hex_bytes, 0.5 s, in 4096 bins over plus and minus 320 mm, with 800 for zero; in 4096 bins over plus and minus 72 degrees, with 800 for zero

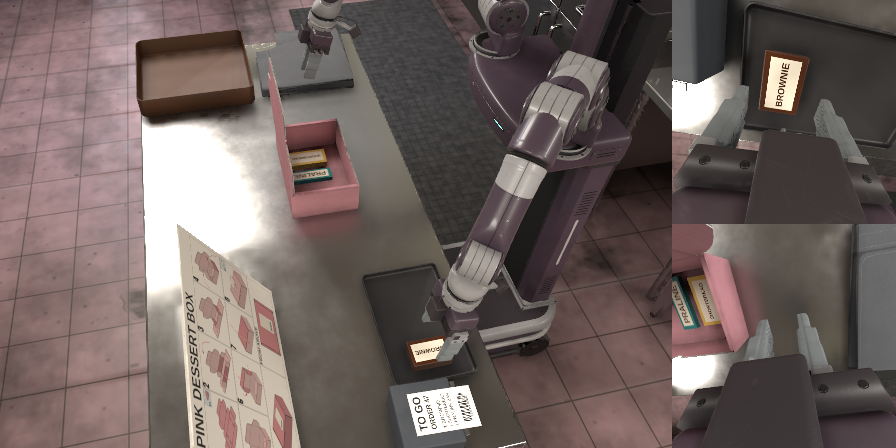R -62 924 1323, -26 96 -12, -22 6 97, 30. L 204 1012 593, -17 98 -4, -22 0 98, 76. Base. Camera 1086, 1 76 65, 100 -1 0

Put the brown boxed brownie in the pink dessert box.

8017FE801800800800AE47E07EC91C7FC7FE801388800800800
